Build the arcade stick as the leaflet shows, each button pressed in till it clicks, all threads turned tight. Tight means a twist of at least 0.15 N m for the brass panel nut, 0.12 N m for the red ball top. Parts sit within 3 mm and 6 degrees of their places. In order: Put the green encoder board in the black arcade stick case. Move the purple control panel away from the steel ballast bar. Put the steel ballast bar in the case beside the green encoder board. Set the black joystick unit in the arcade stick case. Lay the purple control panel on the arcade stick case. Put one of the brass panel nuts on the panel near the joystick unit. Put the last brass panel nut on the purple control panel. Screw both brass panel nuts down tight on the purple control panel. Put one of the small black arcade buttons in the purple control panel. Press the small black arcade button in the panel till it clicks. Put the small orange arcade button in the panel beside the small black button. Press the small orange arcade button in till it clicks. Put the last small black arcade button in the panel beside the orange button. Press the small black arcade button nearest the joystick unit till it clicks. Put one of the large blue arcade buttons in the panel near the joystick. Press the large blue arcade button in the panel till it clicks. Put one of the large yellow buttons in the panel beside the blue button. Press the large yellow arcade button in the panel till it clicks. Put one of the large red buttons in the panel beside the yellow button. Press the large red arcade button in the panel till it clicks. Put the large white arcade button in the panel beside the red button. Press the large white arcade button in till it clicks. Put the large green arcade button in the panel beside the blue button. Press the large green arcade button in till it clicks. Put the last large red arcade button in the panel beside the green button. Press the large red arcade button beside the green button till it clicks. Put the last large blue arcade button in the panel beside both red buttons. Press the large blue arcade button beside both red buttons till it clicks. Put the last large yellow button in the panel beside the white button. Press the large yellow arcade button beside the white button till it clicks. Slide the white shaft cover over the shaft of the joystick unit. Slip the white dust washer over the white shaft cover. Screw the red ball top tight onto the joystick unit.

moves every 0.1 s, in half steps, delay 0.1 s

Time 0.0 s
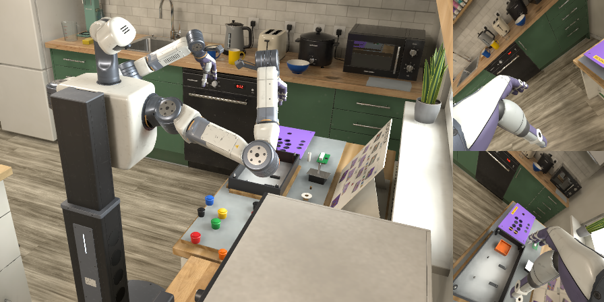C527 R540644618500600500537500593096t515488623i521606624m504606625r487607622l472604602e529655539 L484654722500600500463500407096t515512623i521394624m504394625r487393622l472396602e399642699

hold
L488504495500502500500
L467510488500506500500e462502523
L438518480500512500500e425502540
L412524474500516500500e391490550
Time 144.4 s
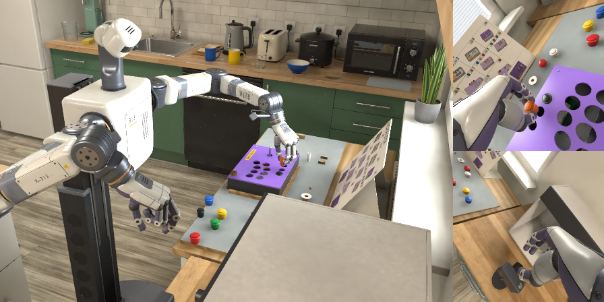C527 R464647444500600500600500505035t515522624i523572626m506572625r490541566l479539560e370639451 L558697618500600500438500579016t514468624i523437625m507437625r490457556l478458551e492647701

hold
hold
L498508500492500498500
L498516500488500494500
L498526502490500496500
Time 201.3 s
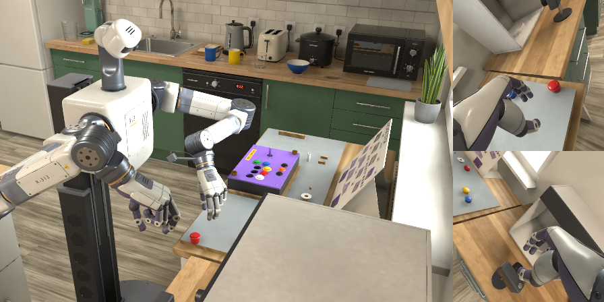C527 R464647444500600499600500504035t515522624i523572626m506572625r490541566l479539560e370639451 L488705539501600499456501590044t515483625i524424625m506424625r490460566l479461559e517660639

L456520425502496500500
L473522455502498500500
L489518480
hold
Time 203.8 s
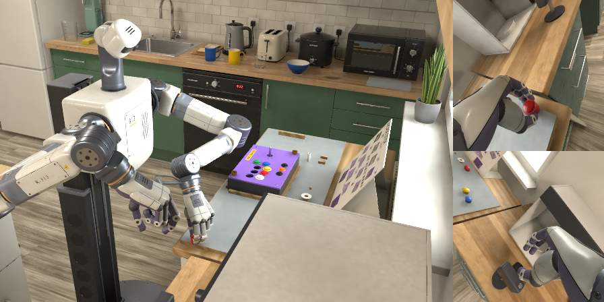C527 R464647444500600500600500504035t515522624i523572626m506572625r490541566l479539560e370639451 L480717525500600500454500589022t515471624i524434625m506434625r490460563l479461557e512669619

L513466522t501484495m500510497r500500497e513476522
L530460551r500500497l500500498e522466557
L544464579500502500500t501483495i499509498m500509497r500500497l500500498e523466591
L555470598e520468617
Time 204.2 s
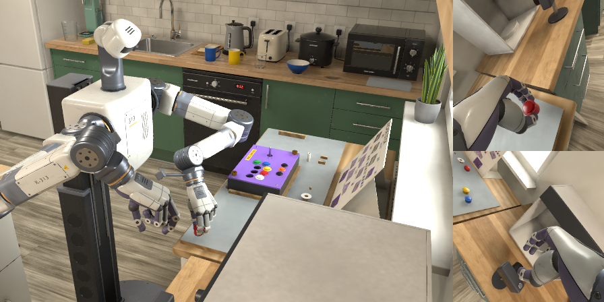C527 R463647443500600500600500504035t515522624i523572626m506572625r490541566l479539560e370639451 L484711531501600500454500589022t515472624i523434625m506435625r490460560l479460554e514665623

L557476602e510472626
L555478602500502500500t501483495r500499498l500499499e500470630
L555478600
L557480602502502500500
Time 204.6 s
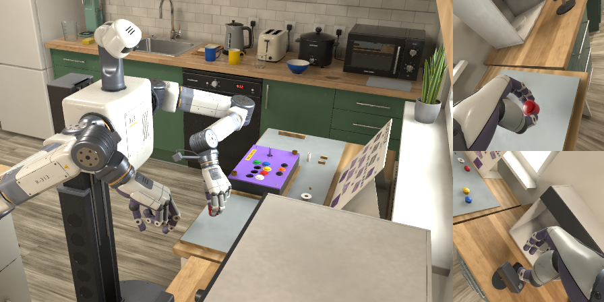C527 R464647444500600500600500505035t515522624i523572626m506572625r490541566l479539560e370639451 L495706551501600500455501590022t515472624i524434625m506435625r490460558l479460552e517659647

L557480602502502502500r499499499l500499499
L557480602
L557478600500502500500e450466622
L557480600500502500500t501483495r500498499e443462610
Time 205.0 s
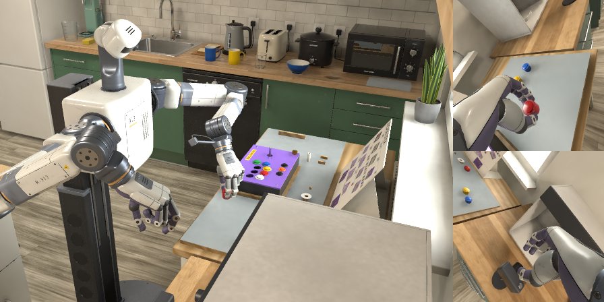C527 R464647444500600500600500505035t515522624i523572626m506572625r490541566l479539560e370639451 L506702571500600500456500590022t515472624i524434625m506435625r490459557l478459551e511654672

L557480600500504500500
L557480602
L557478602
L557480602
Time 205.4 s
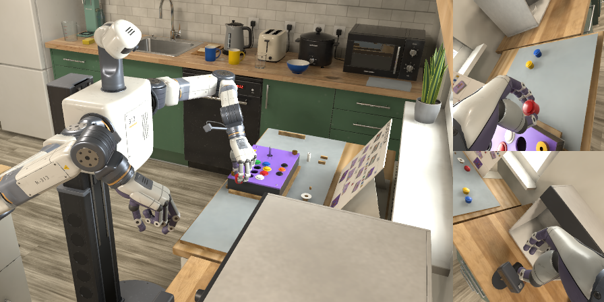C527 R464647443500600500600500504035t515522624i523572626m506572625r490541566l479539560e370640451 L517698590500600500458500591022t515472624i524434625m506435625r490457556l478458551e499647693

L557480602502502500500
L557480600
L557484598500504500500
L549496585
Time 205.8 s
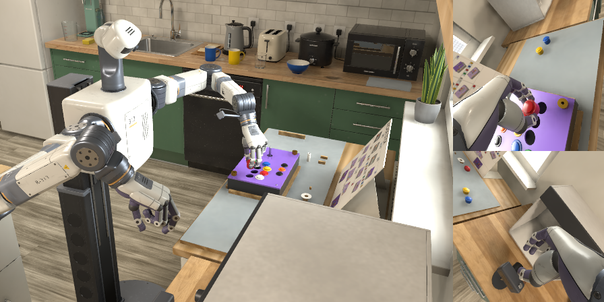C527 R464647444500600500600500504035t515522624i523572626m506572625r490541566l479539560e370640451 L528694610500600500459500591022t515472624i524434625m506435625r490457556l478458551e486644706

L538512567
L519530537
L508540514e496498504
L500542500
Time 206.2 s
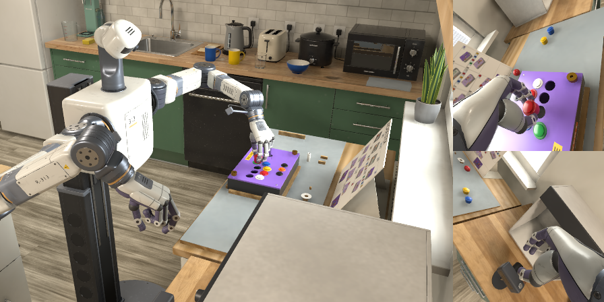C527 R464647444500600500600500504035t515522624i523572626m506572625r490541566l479539560e370640451 L534696621500600499460501592022t515472624i524434625m506435625r490457556l478458551e479644710

L500532498
L498520500
L500508500
hold
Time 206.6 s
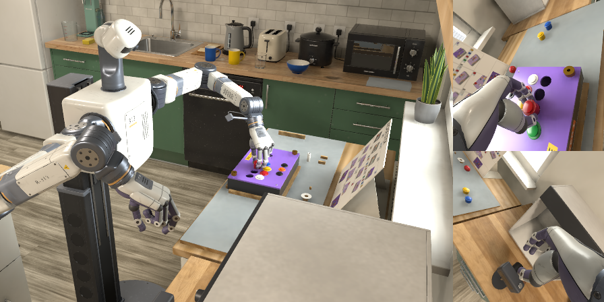C527 R464647444500600500600500505035t515522624i523572626m506572625r490541566l479539560e370639451 L534703621500600500460500592022t515472624i524434625m506435625r490457556l478458551e479644710

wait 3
Lt500487497i499507498m500506498
L500502500t500496499i500502499m500502499
Lt500501500i500499500m500499500
Lt500503500i500496500m500497500
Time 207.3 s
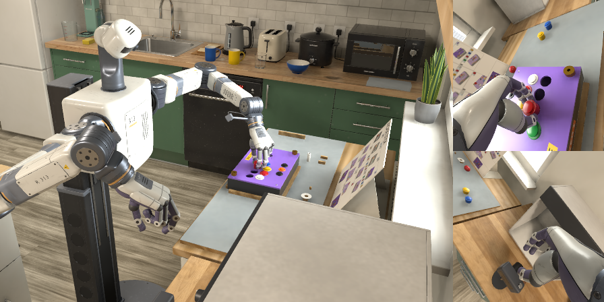C527 R464647444500600500600500504035t515522624i523572626m506572625r490541566l479539560e370639451 L534703621500600500460500592023t514472624i524434625m506434625r490457556l478458551e479644710

Lt500504500i500495500m500495500
L500496500t501507500i500493500m500493500r500502504l500500503
L500482500498500498500t501505500i500495500r500501504l500501503
L502466498494500496500t501504500r500502507l501502506
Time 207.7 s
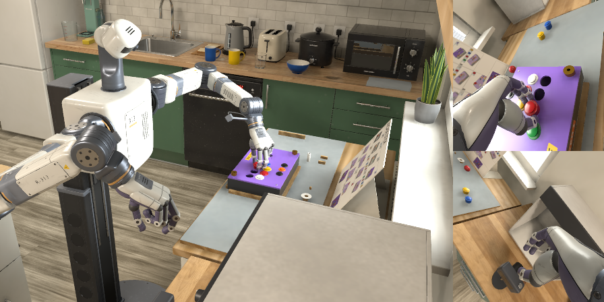C527 R464647444500600500600500504035t515522624i523572626m506572625r490541566l479539560e370639451 L534703621500600500460500592033t515477624i524429625m506429625r490458557l478458552e479644710

L506462486488500494500
L511474474482500495500r500500503l500500503
L513498470484500494500r500500502l500500502
L511520476488500494500r500500502
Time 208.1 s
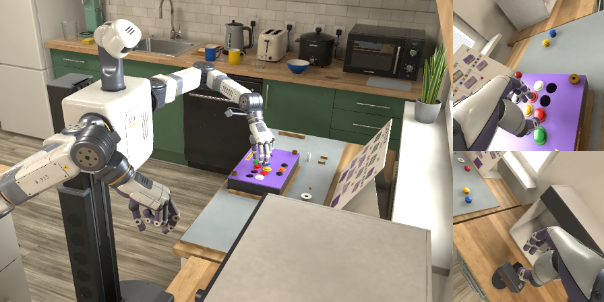C527 R463647444500600500600500505035t515522624i523572626m506572625r490541566l479539560e370639451 L535697619503600494460506591039t515480624i524426625m506426625r490459563l479461557e478644711

L506536484
L502542494r500500502l500500501
L502542498
L500548500
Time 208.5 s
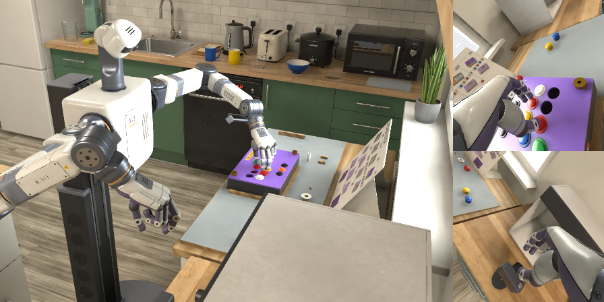C527 R463647444500600500600500505035t515522624i523572626m506572625r490541566l479539560e370639451 L537701615506599487460514591040t516481624i524426625m506426625r490459565l478460559e480645710

L502550498t500499501
hold
Lt501500502
Lt501500503
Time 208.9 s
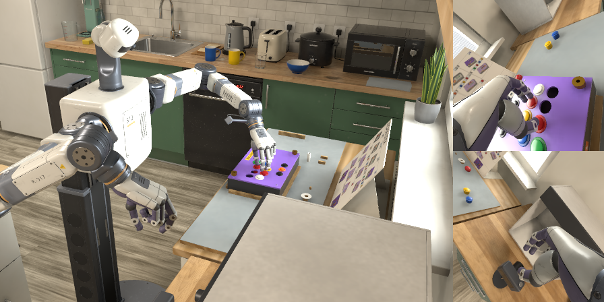C527 R462647444501600500600500505035t515522624i523572626m506572625r490541566l479539560e370639451 L537701615507599489460513591039t514480623i524426625m506426625r490459566l478460559e481645709

hold
L502538498t500502503i500498500m501498500
L502518494t501503502
L499498476t501504502
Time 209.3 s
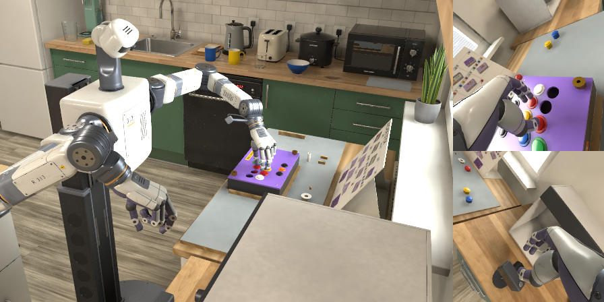C527 R462647444500600500600500504035t515522624i523572626m506572625r490541566l479539560e370639451 L537701615506599490460512591040t514480624i524426625m506425625r490459566l478460559e481646709

L494478446496498500500m500499500
L485472414498494500500
L481482393500492500500t501499499e570500442
L478504383504492502500
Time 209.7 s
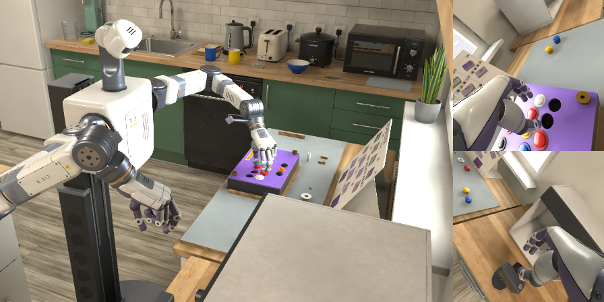C527 R464647444500600499600500505035t515522624i523572626m506572625r490541566l479539560e370640451 L536698606505599489459512590045t515484626i524424625m507424625r490459566l478460559e486646705

L480514379504492502500t500499498
L482518378504492502500
L482516380504492502500
L480516381504492502500e567518390
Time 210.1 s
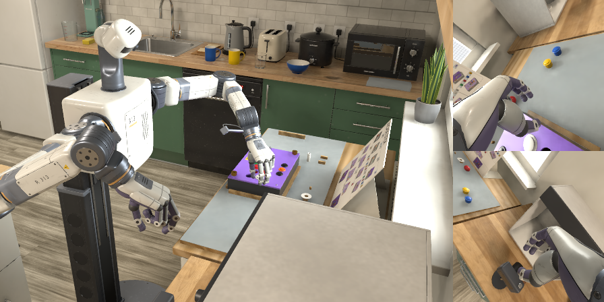C527 R464647443500600500600500504035t515522624i523572626m506572625r490541566l479539560e370639451 L532699583504600492454509588044t515483624i524424625m507424625r490459566l478460559e502648689

L478514379504492502500e560514380
L480516379504492502500e550516378
L480516379504492502500e540520375
L480516381504492502500e530516371
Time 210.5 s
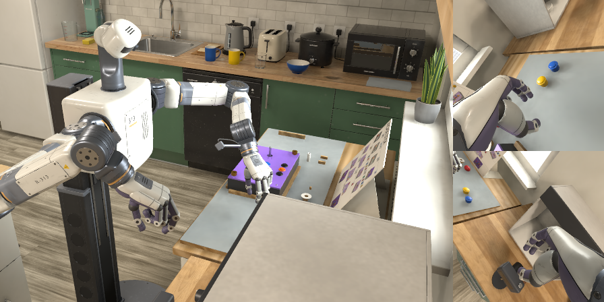C527 R463647444500600499600500505035t515522624i523572626m506572625r490541566l479539560e370639451 L528702560503600496449505586044t515483624i524424625m507424625r490459566l478460559e514652666

L478516379504492502500e522510367
L480516385504492502500
L483518392504494502500
L487520418502496502500
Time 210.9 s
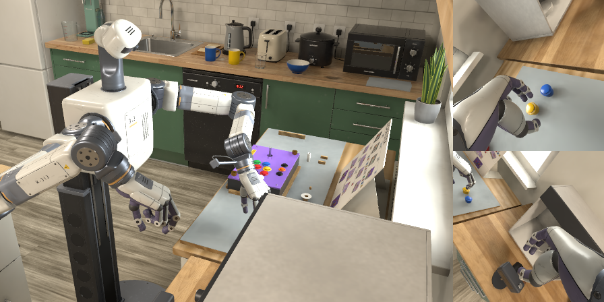C527 R464647444500600499600500505035t515522624i523572626m506572625r490541566l479539560e370640451 L524705540501600498445502584044t515483624i524424625m507424625r490459566l478460559e518654641

L492522450500496500500
L497518478
hold
L500502500500500500500
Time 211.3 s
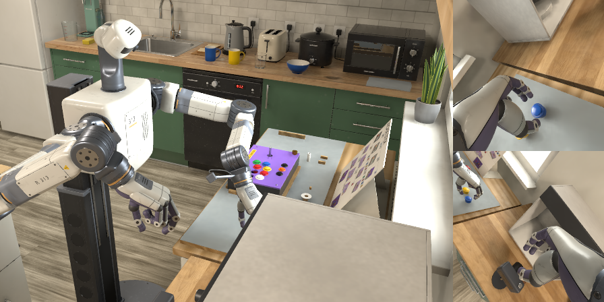C527 R464647443500600500600500505035t515522624i523572626m506572625r490541566l479539560e370640451 L522709525500600500443500582044t515483624i524424625m507424625r490459566l478460559e517657628

hold
hold
L500514500
L500528500
